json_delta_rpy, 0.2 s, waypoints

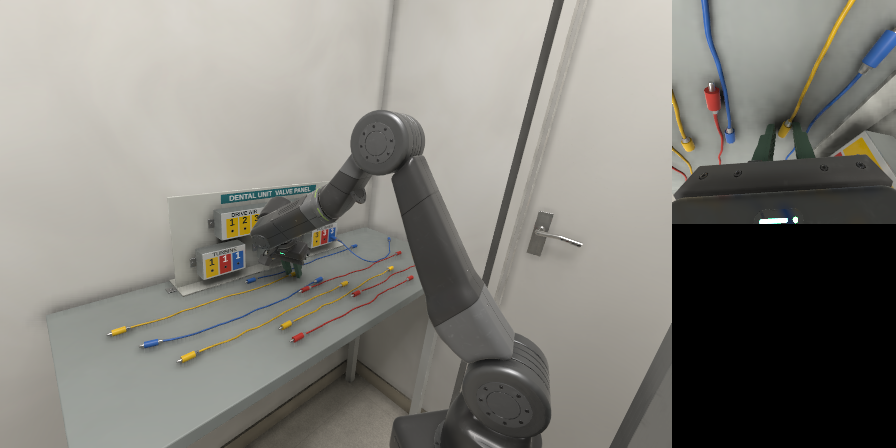R 570 298 865, 35 -24 -91, 57 82 0, 24. Base. Camera -254 387 1298, 92 -23 -31, -22 -97 8

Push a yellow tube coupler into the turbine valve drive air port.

{"arm": {"position": {"x": -0.2, "y": 0.2, "z": -0.9}, "grip": 0.03}, "base": {"forward": 0.1, "left": 0.0, "turn_left": 0.0}}
